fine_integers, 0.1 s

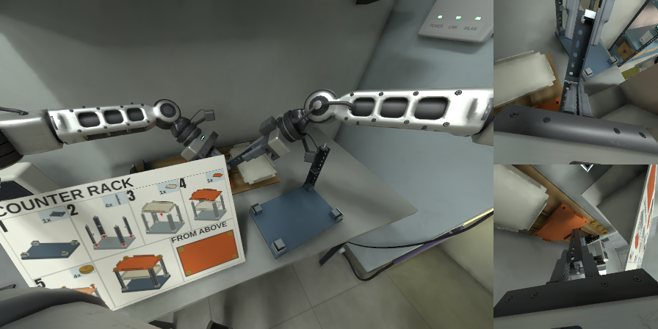R 460 93 215, 1 71 -70, -100 0 -1, 23. L 449 161 160, 0 -71 -71, -100 0 0, 1. Base. Camera 120 19 506, 70 17 -69, 23 -97 0
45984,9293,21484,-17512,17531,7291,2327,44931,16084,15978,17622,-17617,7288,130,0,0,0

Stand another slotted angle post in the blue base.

45977,9290,21494,-17493,17538,7276,2,44943,16079,16005,17627,-17611,7288,2349,0,0,-3
